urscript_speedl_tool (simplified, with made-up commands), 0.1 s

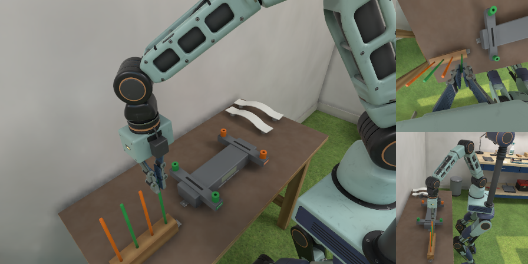R -118 477 405, 1 100 0, 71 -1 70, 7. Base. Camera 704, -2 62 79, 100 4 0

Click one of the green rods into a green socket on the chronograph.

speedl(in_tool([0.000, 0.000, -0.080, 0.00, 0.00, 0.00]), a=5)
rq_move(255)
set_base([0.000, 0.000, 0.00])
